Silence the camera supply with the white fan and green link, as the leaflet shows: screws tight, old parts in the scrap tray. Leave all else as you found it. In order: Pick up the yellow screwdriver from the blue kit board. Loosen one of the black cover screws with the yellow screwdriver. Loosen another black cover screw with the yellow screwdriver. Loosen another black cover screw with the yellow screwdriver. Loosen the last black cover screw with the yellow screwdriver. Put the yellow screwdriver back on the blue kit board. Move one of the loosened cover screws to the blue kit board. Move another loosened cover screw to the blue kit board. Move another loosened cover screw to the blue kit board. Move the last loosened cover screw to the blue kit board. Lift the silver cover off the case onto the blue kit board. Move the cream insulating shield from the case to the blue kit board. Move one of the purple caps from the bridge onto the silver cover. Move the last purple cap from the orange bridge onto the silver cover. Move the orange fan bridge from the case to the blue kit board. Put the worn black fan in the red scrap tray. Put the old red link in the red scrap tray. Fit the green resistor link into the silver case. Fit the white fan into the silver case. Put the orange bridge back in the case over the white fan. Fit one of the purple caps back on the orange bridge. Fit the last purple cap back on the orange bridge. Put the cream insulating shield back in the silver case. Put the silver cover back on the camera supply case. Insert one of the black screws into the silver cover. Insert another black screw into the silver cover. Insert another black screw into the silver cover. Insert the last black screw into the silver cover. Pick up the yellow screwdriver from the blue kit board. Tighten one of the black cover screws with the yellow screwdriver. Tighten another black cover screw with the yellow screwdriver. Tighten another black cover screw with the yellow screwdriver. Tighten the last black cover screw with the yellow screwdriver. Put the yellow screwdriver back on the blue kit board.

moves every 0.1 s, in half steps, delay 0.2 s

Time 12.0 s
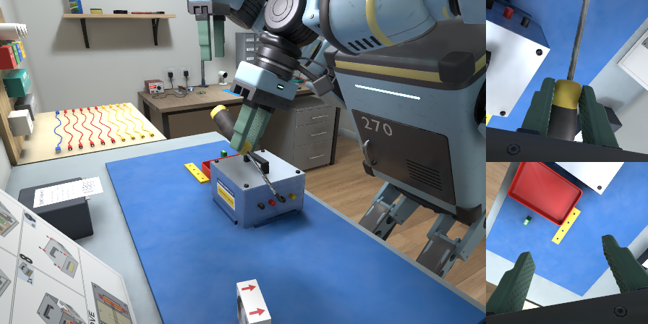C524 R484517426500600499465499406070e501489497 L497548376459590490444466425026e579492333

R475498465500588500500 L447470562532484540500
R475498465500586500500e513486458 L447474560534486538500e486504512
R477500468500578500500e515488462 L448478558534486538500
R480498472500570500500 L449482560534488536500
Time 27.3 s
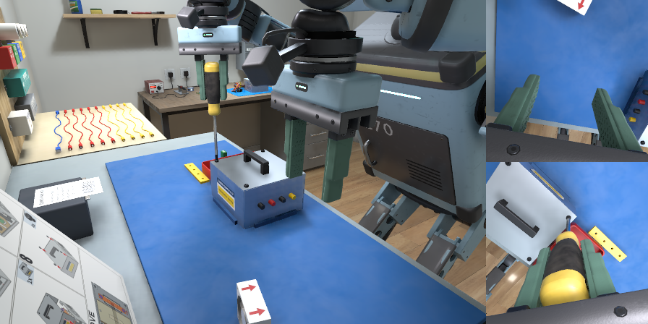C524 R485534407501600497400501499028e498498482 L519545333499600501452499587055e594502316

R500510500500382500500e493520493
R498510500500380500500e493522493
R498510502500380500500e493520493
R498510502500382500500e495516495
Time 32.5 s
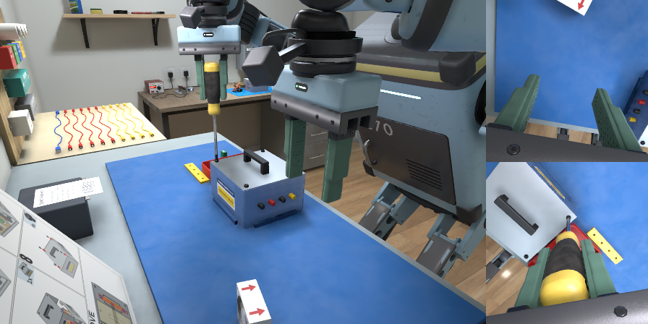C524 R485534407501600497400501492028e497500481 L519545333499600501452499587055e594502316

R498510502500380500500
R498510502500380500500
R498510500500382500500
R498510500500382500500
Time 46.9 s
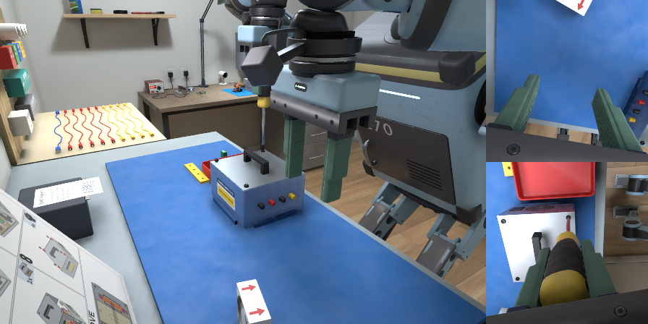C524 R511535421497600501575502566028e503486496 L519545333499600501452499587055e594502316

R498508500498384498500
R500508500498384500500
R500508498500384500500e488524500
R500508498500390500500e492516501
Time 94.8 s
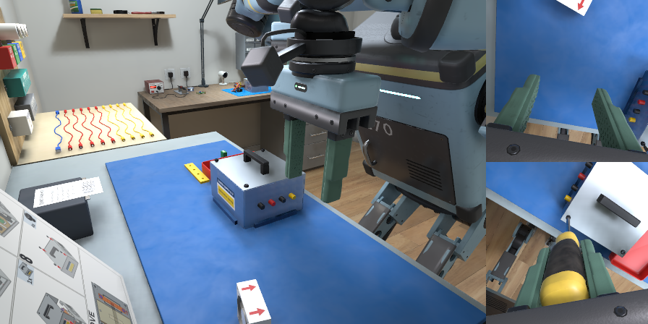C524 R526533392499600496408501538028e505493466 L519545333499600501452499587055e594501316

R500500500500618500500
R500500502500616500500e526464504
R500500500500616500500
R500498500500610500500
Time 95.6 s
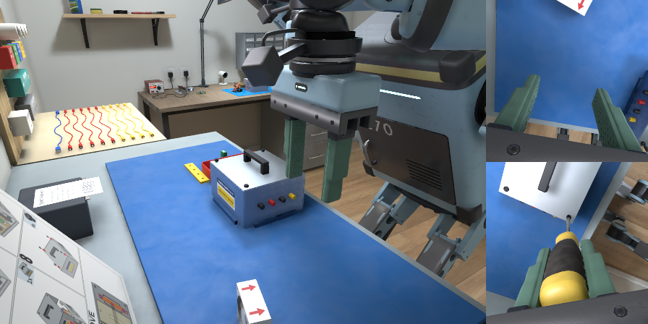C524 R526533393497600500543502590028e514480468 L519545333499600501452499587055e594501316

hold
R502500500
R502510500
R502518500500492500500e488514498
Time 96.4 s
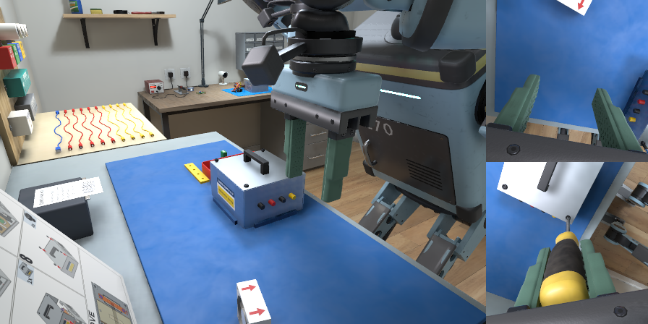C524 R526534393496600499530502595028e512482468 L519545333499600501452499587055e594501316

R500508500498384500500
R500508498500382500500
R500508498500382498500e483532493
R500508498500384498500
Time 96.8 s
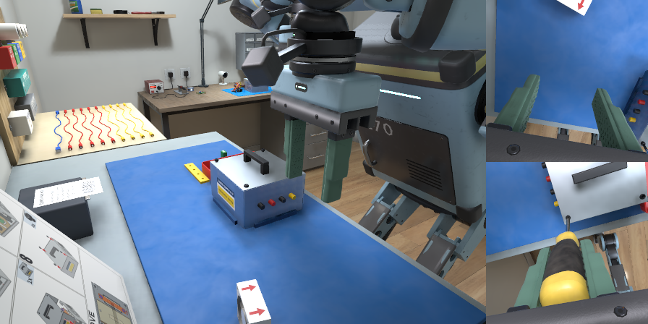C524 R526535393498600497448501585028e506490467 L519545333499600501452499587055e594501316

R500508500498384498500
R500508500498382500500
R500508500500382500500
R500508498500384500500
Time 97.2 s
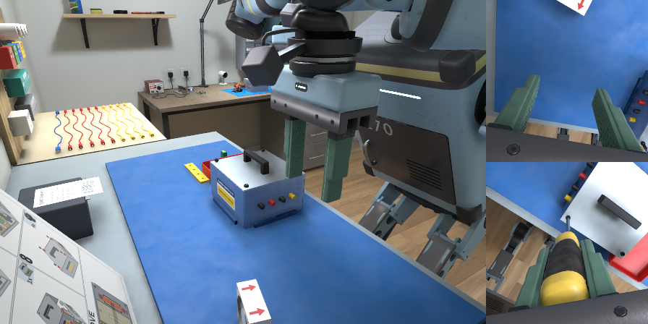C524 R526535393500600497401500514028e503497465 L519545333499600501452499587055e594501316

R500508500500384498500
R500508500500382498500e493526491
R500508500500382498500
R500508500500384500500
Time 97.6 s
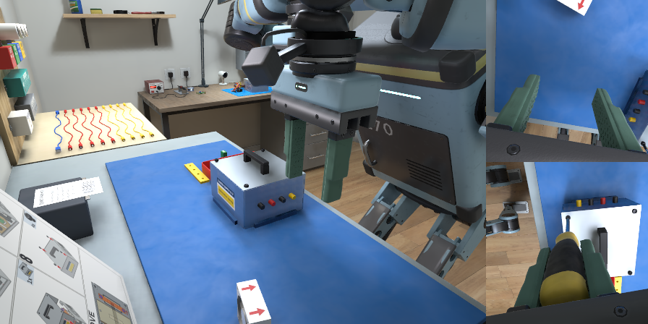C524 R527535393501600498426500433028e501503463 L519545333499600501452499587055e594501316

R500508500500384500500
R500508500500390498500
R498508500500432498500
R500508500500476498500
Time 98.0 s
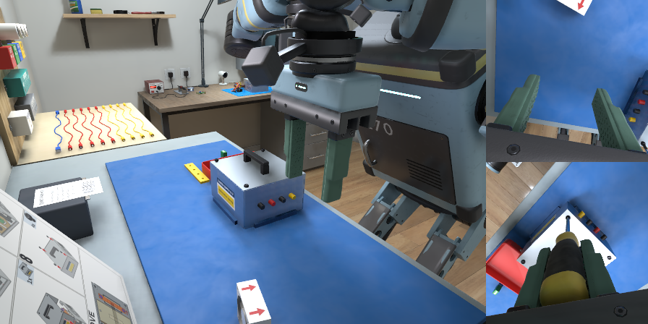C524 R527535393501600500505500400028e501508460 L519545333499600501452499587055e594501316

hold
R500508500500498500500
hold
R500506498
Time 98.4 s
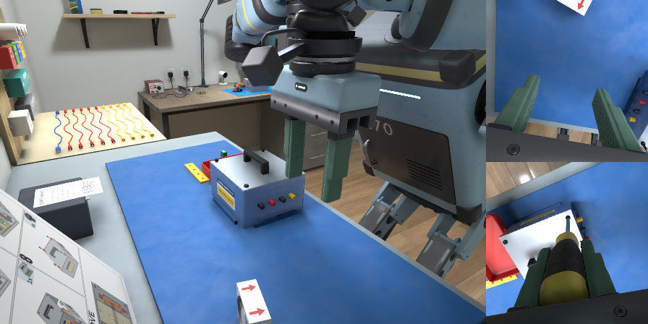C524 R527535393502600501534500406028e501510459 L519545333499600501452499587055e594501316

R500492498e503484507
R500478500500506500500e507472507
R498474500500544500500e507472509
R496482497500582500500e507474509
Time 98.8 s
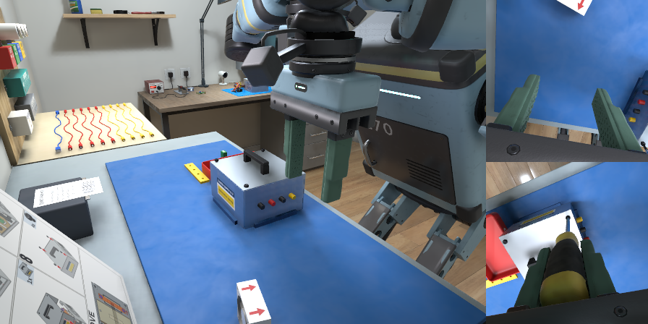C524 R527534393502600501535501406028e501508459 L519545333499600501452499587055e594501316

R493486495500600500500e506474511
R487490492500602500500e507476509
R483492491500602500500e507476509
R482494489500602500500
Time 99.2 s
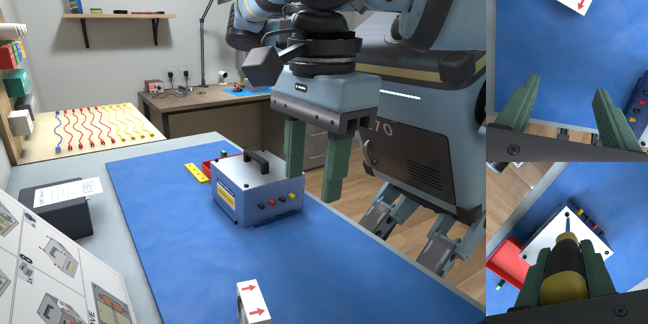C524 R526530392502600500483500401028e503502461 L519545333499600501452499587055e594502316

R478494488500604500500
R476496486500604500500
R474496485500602500500
R474496485500602500500
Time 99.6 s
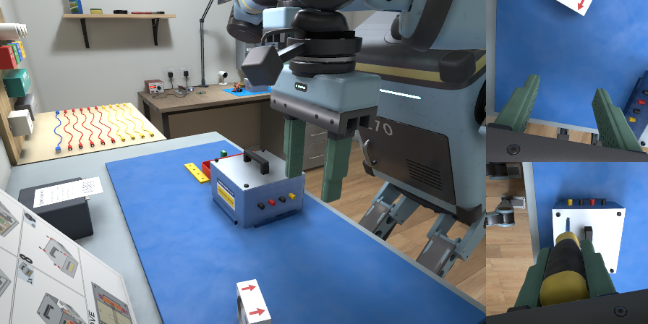C524 R522528390502600498418501442028e504497462 L519545333499600501452499587055e594501316

R472498485500602500500
R470498485500602502500e515478494
R470500483500602502500e517478493
R472498483500602500500e518484489
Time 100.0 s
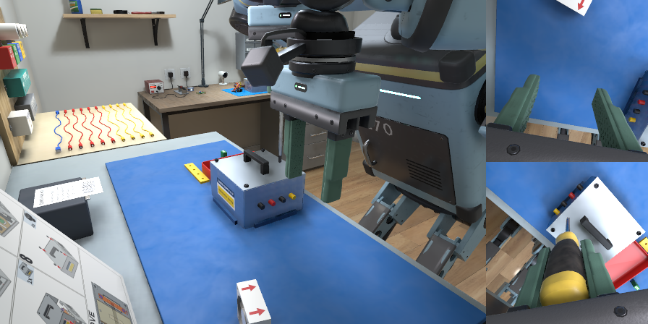C524 R515527387501600497401501517028e507494461 L519545333499600501452499587055e594501316

R472500485500604500500e516488487
R472502485500604500500e516490487
R474502487500602500500
R476504488500602500500
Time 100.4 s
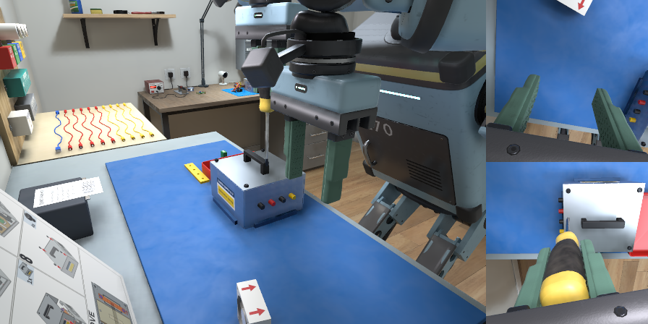C524 R509527383498600497443501582028e510490459 L519545333499600501452499587055e594502316

R478504488500602500500
R479504490500602500500
R485506491502602500500
R487508494502604500500
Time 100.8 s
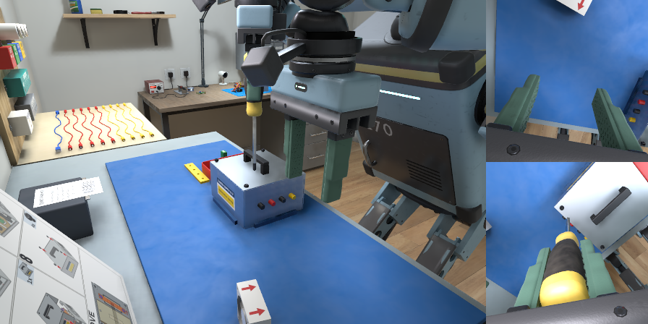C524 R503528380497600499517502598028e514489456 L519545333499600501452499587055e594502316

R491510494500604500500
R494510497500596500500
R498506500500558500500
R500502500500520500500
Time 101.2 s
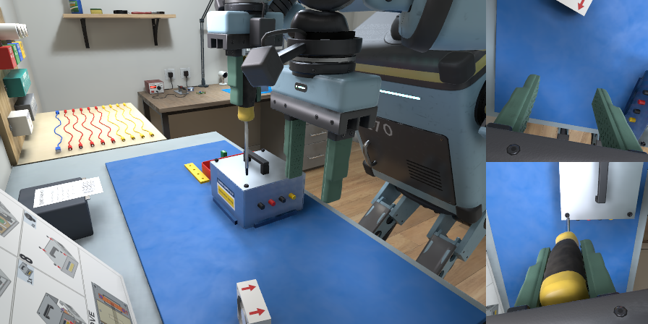C524 R500530379498600501582501557028e516489452 L519545333499600501452499587055e594502316

hold
hold
R502510500
R502518502
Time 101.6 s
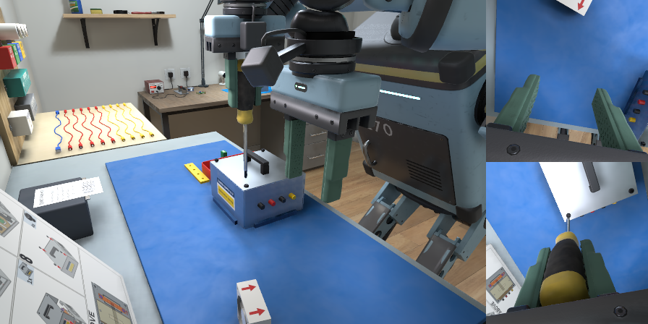C524 R500531379498600501594501533028e517488452 L519545333499600501452499587055e594502316

R500522502
R500522500502492500500
R500514500500452500500e493504503
R500506500500408500500e491506505
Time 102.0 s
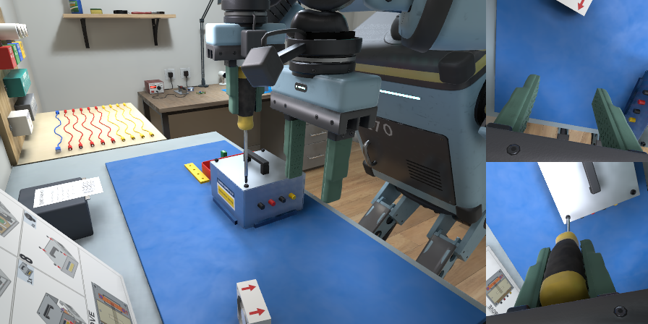C524 R500534379498600501594501533028e516489453 L519545333499600501452499587055e594502316

R498506500500388500500
R498506500500384498500
R498506500500382500500
R500506500500382500500
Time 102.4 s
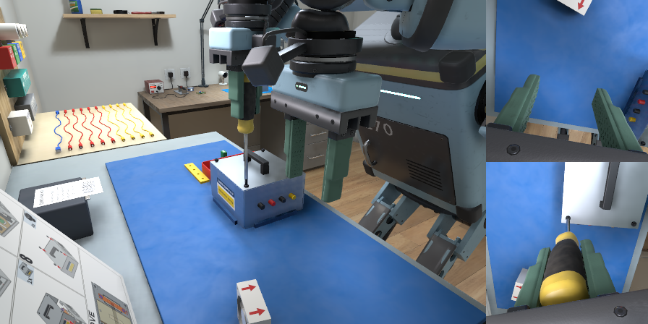C524 R500535379497600500561502579028e514490454 L519545333499600501452499587055e594502316

R500506500500384500500
R500506500500384500500
R500506498502384500500
R500506500502384500500
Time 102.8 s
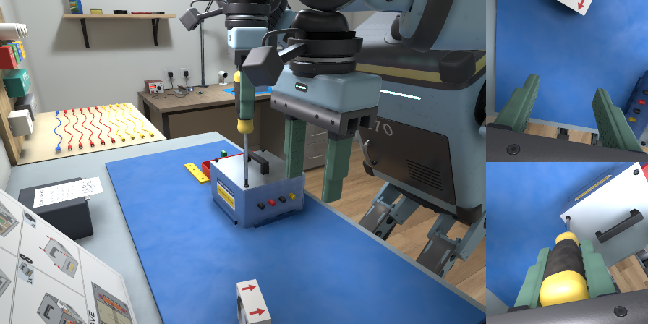C524 R500535379497600498478502598028e511494455 L519545333499600501452499587055e594502316

R500506500500382500500e491512503
R500506500500382498500
R500506500500384500500
R500506500500384500500
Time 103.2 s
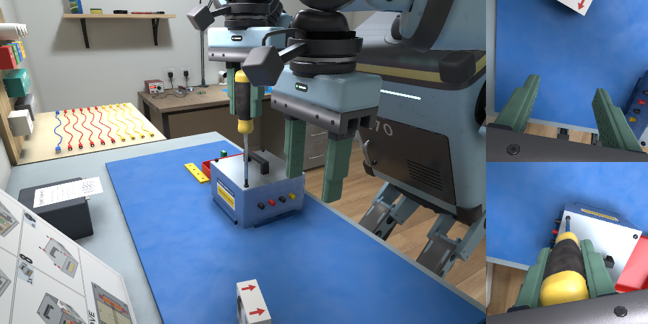C524 R500535378499600496411500545028e509497455 L519545333499600501452499587055e594501316

R500506500500384500500
R500506502500384500500
R498506502500382500500
R498506500500382500500
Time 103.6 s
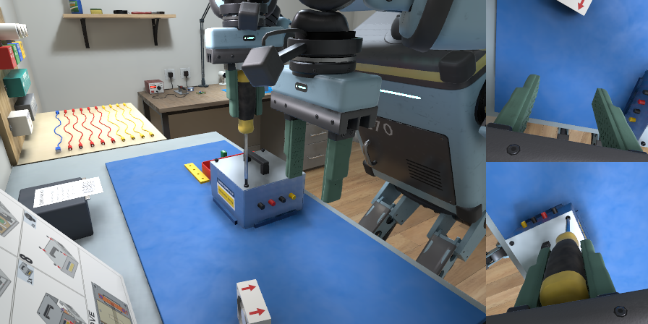C524 R501535378501600497408500460028e508501454 L519545333499600501452499587055e594501316

R498506500502384500500
R500506500500384500500
R500506502500384500500
R498506502500384500500
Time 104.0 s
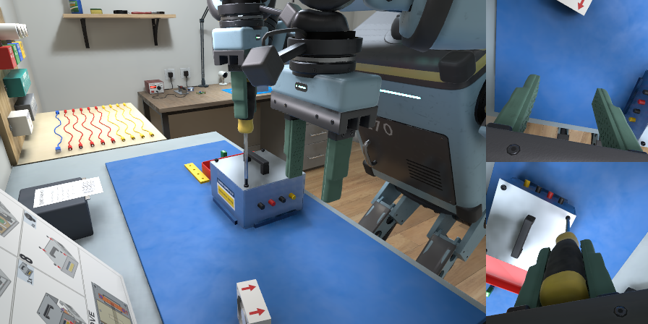C524 R500535379502600499472500404028e507504452 L519545333499600501452499587055e594501316

R498506502500384500500
R498506500500392500500
R498508500502432500500
R500508500502474500500
